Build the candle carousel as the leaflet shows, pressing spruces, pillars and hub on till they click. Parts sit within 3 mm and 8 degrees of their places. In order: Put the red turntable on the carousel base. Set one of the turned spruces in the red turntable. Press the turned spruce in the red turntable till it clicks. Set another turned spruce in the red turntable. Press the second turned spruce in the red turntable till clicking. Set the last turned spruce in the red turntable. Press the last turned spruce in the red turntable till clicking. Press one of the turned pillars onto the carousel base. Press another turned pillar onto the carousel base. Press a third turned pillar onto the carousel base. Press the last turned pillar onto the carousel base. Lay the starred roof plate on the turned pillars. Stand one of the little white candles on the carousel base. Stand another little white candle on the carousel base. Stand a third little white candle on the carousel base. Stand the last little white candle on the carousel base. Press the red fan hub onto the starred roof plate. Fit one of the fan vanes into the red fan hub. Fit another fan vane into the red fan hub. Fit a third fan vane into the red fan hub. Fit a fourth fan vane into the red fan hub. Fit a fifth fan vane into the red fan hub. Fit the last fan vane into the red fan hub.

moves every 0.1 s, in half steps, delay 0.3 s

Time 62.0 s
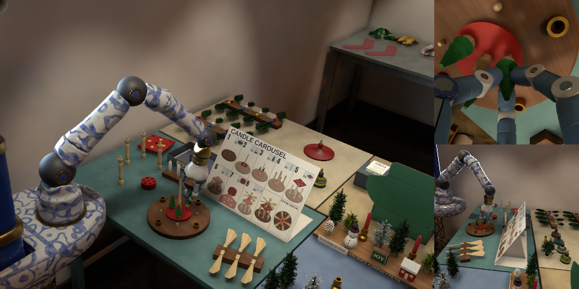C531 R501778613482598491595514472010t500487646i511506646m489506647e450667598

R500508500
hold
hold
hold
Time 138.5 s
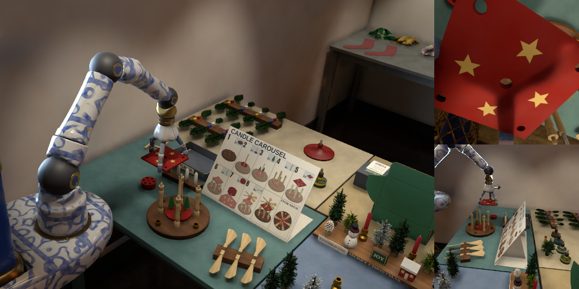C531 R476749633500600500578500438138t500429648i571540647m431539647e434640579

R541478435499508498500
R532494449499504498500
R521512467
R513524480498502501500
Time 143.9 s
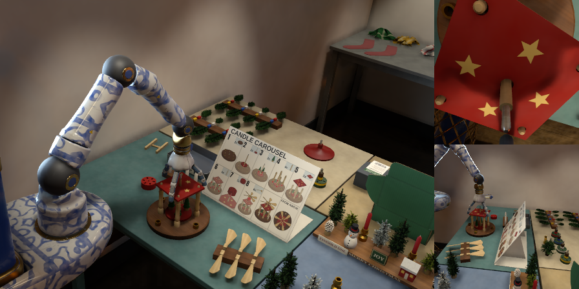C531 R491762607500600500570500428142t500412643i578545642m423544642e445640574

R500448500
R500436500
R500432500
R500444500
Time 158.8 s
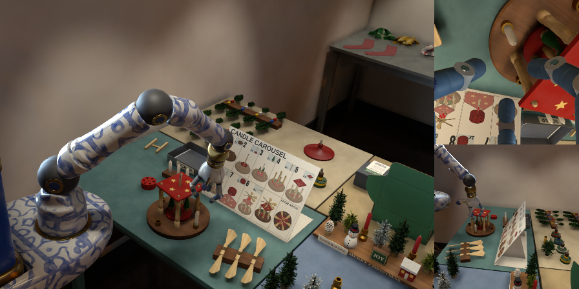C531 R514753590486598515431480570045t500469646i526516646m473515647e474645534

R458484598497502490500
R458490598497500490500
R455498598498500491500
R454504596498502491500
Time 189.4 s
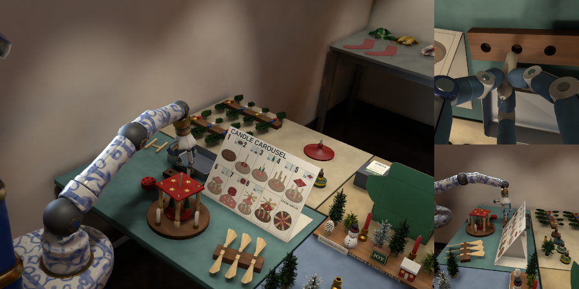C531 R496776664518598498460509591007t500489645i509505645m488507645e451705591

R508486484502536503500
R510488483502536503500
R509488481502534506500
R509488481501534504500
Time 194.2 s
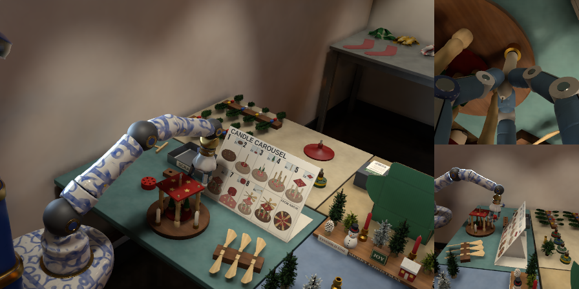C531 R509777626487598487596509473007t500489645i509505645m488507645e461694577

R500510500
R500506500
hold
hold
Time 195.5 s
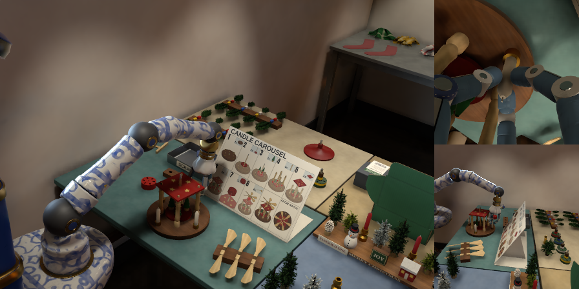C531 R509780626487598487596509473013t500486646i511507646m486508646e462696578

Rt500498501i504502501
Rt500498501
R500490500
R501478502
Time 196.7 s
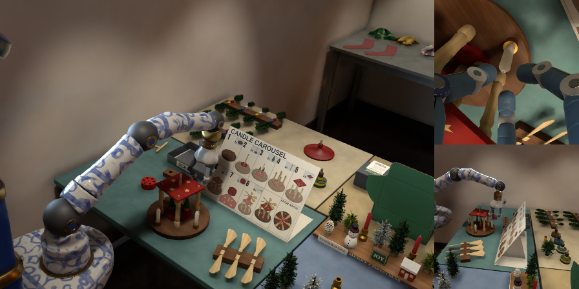C531 R510769627487598487596509473023t500481646i517510646m483510646e462695577

Rt500496500i503502500m497502500
R500492500t500491500i508505500m492504500
R500480500t500486500i512507500m488507500
R500462500t500484500i515508500m485508500
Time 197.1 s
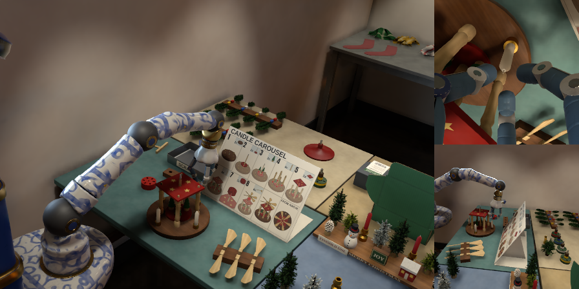C531 R510769627487598487596509473023t500480646i517510646m483510646e462695577

R500450500500498500500t500483500i516509500m484509500
R497444502502496499500t500483500i516509500m484509500
R491446504503496498500t500484500i515509500m485509500
R475456513503496498500i510506500
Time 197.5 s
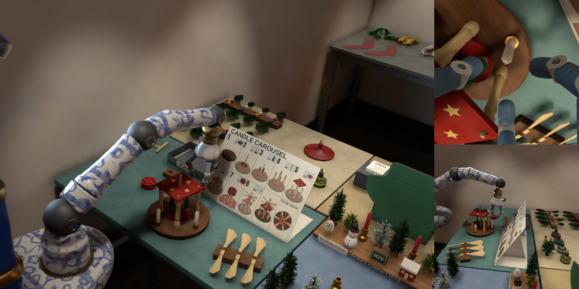C531 R510763627487598487596509473055t500463646i531518646m469518646e461694577

R455468523503496498500
R435482536503494498500m498501500
R419490545503492498500
R411504548505492496500
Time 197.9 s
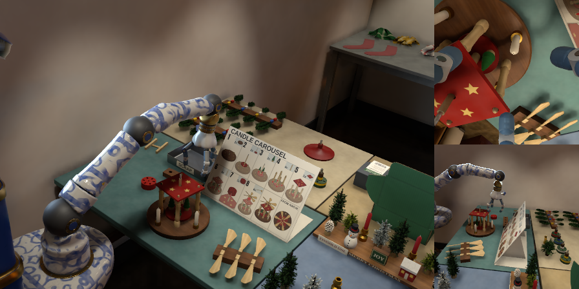C531 R506753630490599489597508477092t500446647i547527647m453527646e459690576

R410514549505492496500
R410524549505492496500
R414534549506492498500
R417544546508490497500
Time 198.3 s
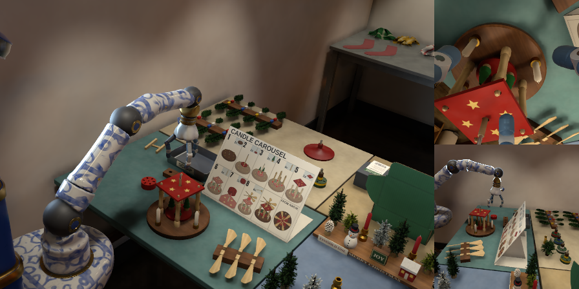C531 R489752639493599492598505482094t500445647i548528646m452528646e449683577

R424554542506490495500
R431566538505492496500
R439576532505492496500
R456578525505492496500
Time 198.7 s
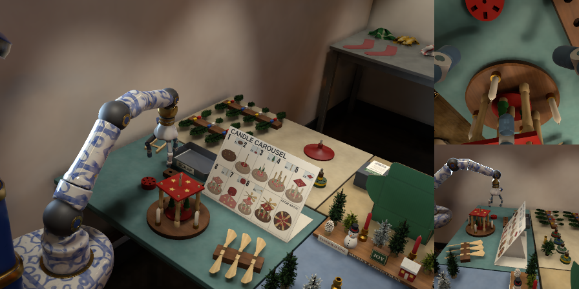C531 R470761650496600495599503490094t500445647i548528646m452528646e440680580

R469574515
R484560509503498500500
R492546503503498500500
R497530500e508508504
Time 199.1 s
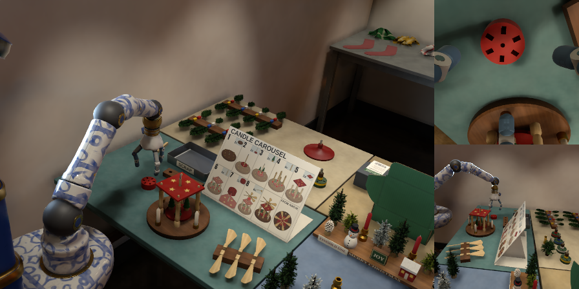C531 R458777656499600498600500495094t500445647i548528646m452527646e434683585

R500518500e508506501
R500506500
hold
hold
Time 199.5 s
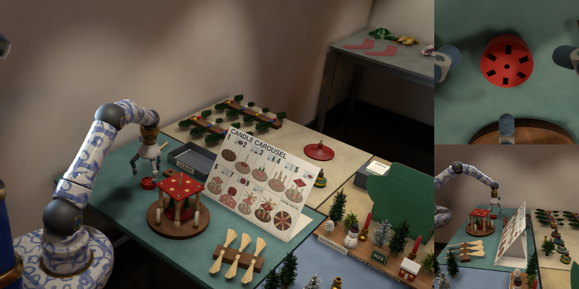C531 R457786657499600499600501496094t500445647i548528646m452527646e435687588

hold
R500510500t500503500i497498500m503498500
R500520500t500505500i495497500m505497500
R502530499t500505500
R502534499502500499500t500505500i495497500m505497500
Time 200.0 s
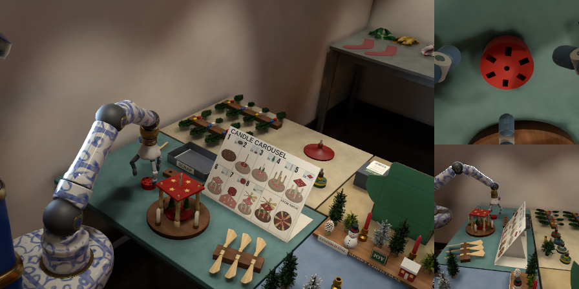C531 R456787657499600499600501496094t500445647i548528646m452527646e435687588

R500530500t500505500i496497500m505498500
R500524500t500505500i496497500m504498500
R500518500t500505500i496498500m504498500
R500512500t500505500i496498500m504497500
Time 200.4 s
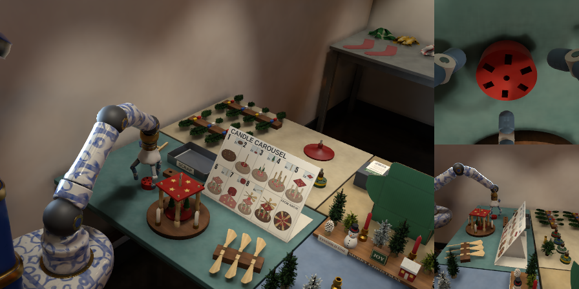C531 R457792657499600499600501496084t500450647i543525646m457525646e436689590

R500506500t500505500i496498500m504497500
Rt500505500i496498500m504497500
Rt500505500i496498500m504498500
Rt500505500i496498500m504498500
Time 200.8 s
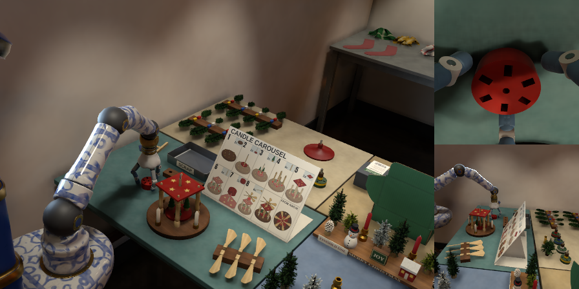C531 R457797657500600499600500496071t500457647i538522646m462522646e436691591

Rt500505500i496498500m504498500
Rt500501500i496497500m500500501
Rt500508498i490494497m510494497
Rt500524491i471483487m530483487
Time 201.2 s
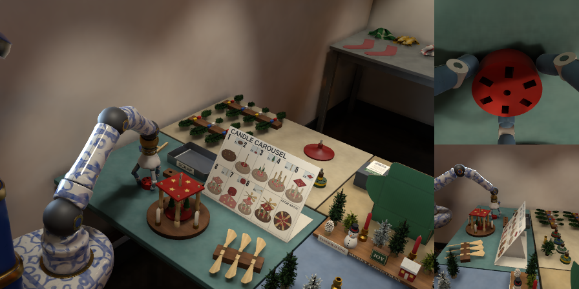C531 R457798657500600500600500496060t500463647i534519647m466519647e436691591

Rt500537482i458476473m544475472
R500498500t500539479i455474468m546473467
R500488500m545473468
R502476499t500537480
R504458495t500537481i455474468
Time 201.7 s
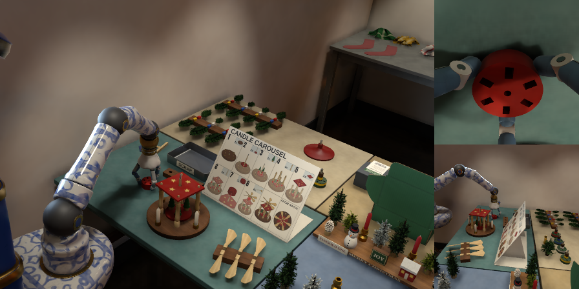C531 R457798657500600500600500496055t500466646i531518646m469519646e436691591

R508442487
R517426472
R527414463
R534410452
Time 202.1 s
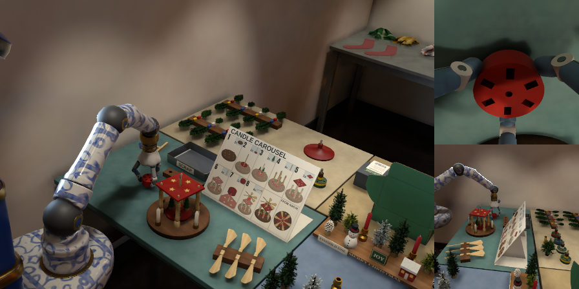C531 R457792657500600500600500496054t500467645i531518646m469519646e436689589

R538412444
R542418439
R545420437
R546424434
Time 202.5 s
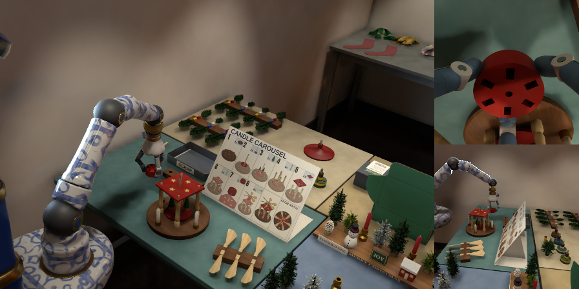C531 R462774649500600500600500496054t500467645i531518646m469519646e435678579

R546428431
R549430429
R551434427i454474468m544471467
R552440426497502500500
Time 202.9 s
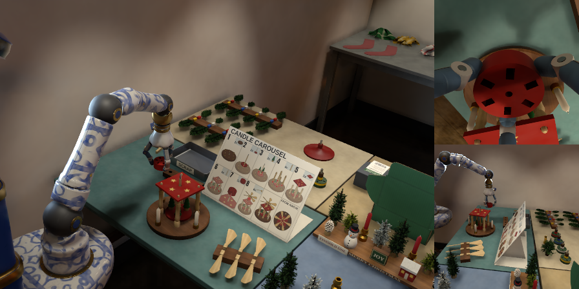C531 R471759637500600500600500496054t500467645i531518646m469519646e435668566

R550450430
R542466442
R531486455
R520506470
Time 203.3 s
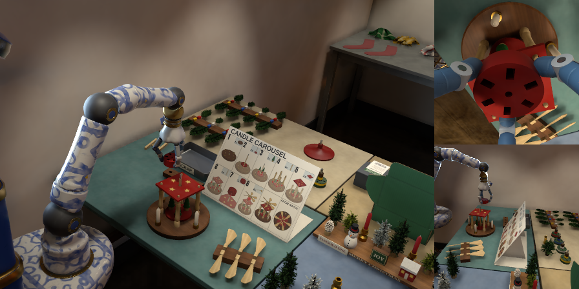C531 R483742619500600500600500496054t500467645i531519646m469519646e435663555

R512520483
R505522494
R502518499
R500508500
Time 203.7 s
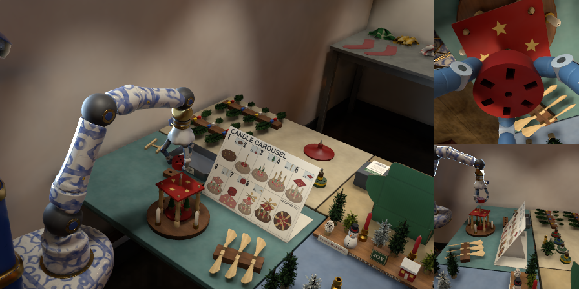C531 R490739609500600500600500495054t500467645i530519646m469518646e435661551

R500502500
hold
hold
R498508501
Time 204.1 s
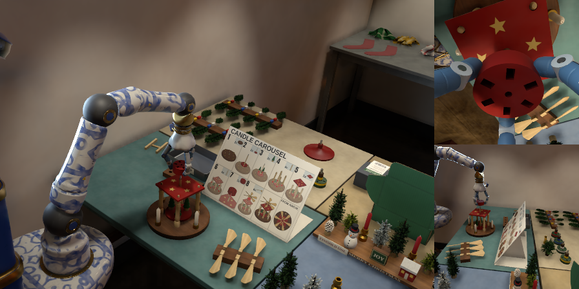C531 R491742608500600499600500495054t500467645i530519646m469518646e436661551

R497514502500500497500
R498514501
R499510498t500536482i456473468m546473467
R500510500
R500512500
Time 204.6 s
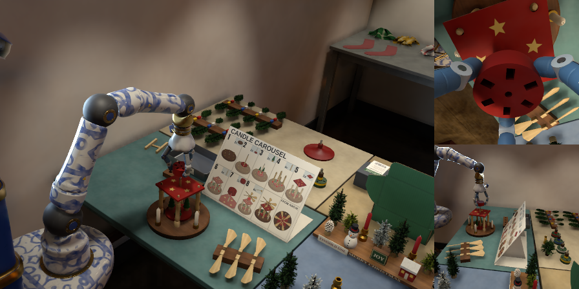C531 R491744608501600499600499495054t500467645i530519646m469518646e435661551

R500516500
R500516500
R500516500
R500514500
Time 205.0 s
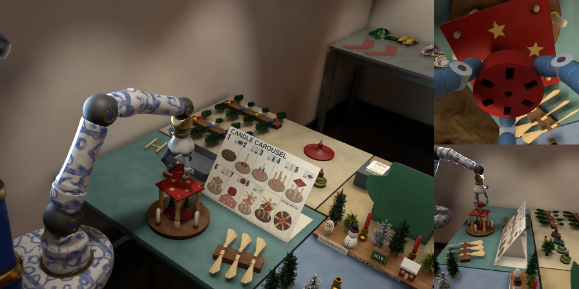C531 R491747608501600499600499495054t500467645i531518646m469519646e436662552

R500508500
hold
hold
R500506500
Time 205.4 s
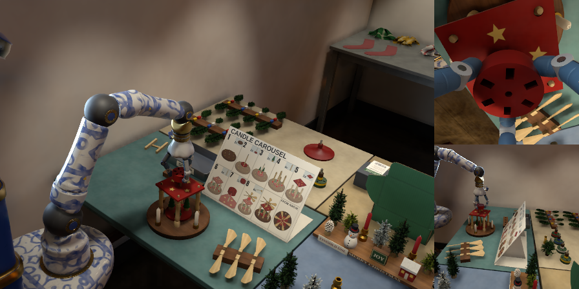C531 R491750608501600499600499495054t500467645i531518646m469519646e436662552

R500512500
R500518500
R500524500
R500528500t500537481i455474469m545473469
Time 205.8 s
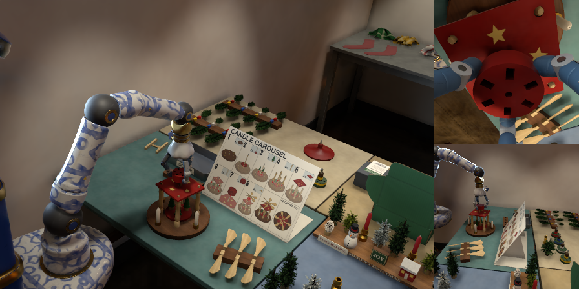C531 R491751608501600500600499495054t500467645i531518646m469519646e436662552

R500530500
R501530502
R500520500
R500512500
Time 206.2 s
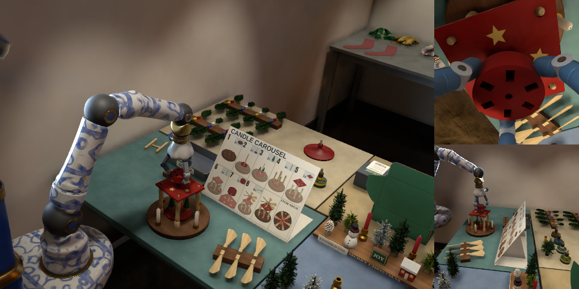C531 R491752608502600500600498495054t500467645i531519645m469519646e437662553

R500502500
R500496500
R500492500
R500490500
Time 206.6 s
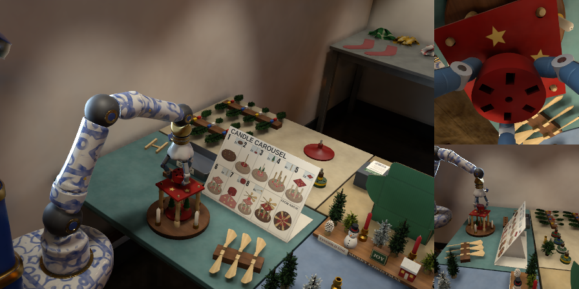C531 R491753608501600500600499495054t500467645i530519645m469518646e437662553

hold
hold
hold
Rt500520493i474485489m526485489
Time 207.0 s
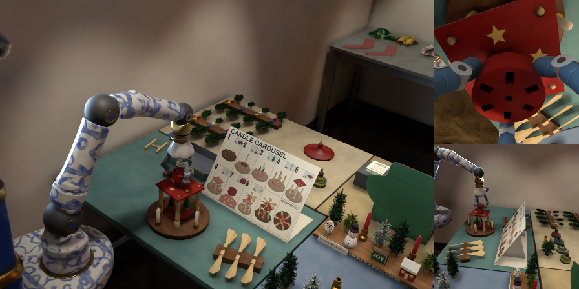C531 R491751608501600500600499495054t500467645i530519645m469518646e436662552

Rt500499500i499500500m501500500
Ri501500500m499500500
Rt500499500i501500500m499500500
Rt500499500i501500500m499500500
Rt500498500i501501500m499501500
Rt500492500i506503500m495503500
Rm495503500
hold
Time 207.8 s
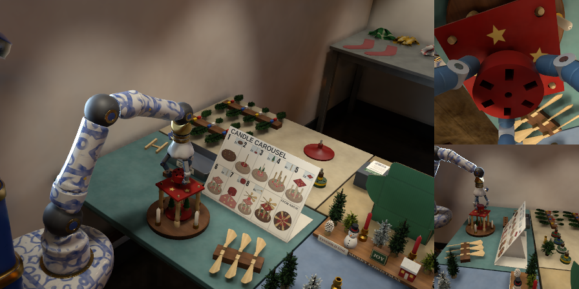C531 R491751608501600499600499495060t500463646i533520646m466520646e436662552

hold
R500496500t500499501
R500486500
R500470500
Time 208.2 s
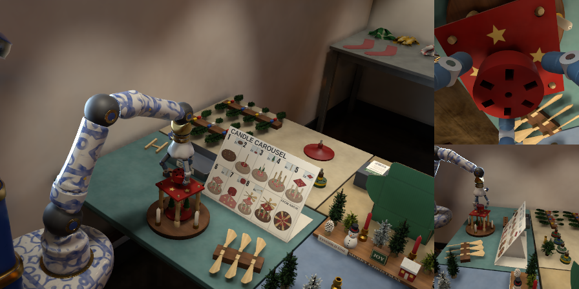C531 R491751608501600499600499495072t500456646i538522646m461522646e436662552

R500456500
R499454498
R499466498
R500480500
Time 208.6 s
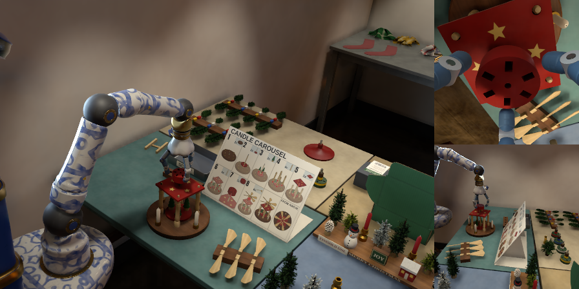C531 R491746608501600500600499495074t500455647i539523646m461523646e436662552

hold
R502498499
hold
hold
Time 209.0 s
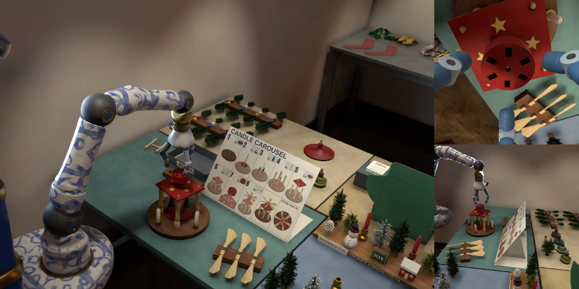C531 R491740608501600500600499495074t500455647i539523646m461523646e434661550

Rt500503500i486491501m515491501
Ri490494504m510494504
Ri490494504m510494504
Ri488493501m513493501
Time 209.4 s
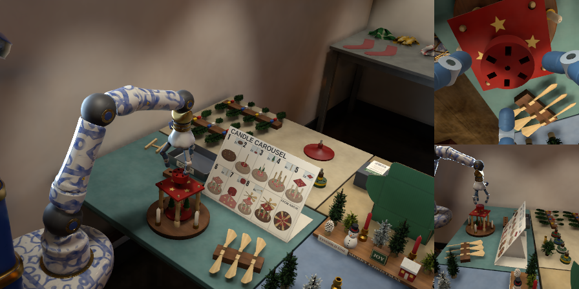C531 R491740608501600499600499495073t500455647i538522646m461522646e435661550

Rt500501500i485491499m516491498
Ri484491497m517490496
Ri488493497
hold
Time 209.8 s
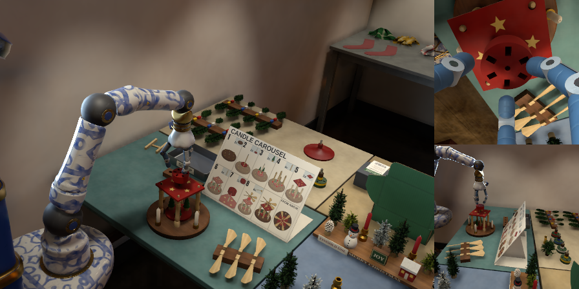C531 R491740608501600499600499495047t500458647i523513650m477513650e435661550

hold
hold
R503492498
R510486493
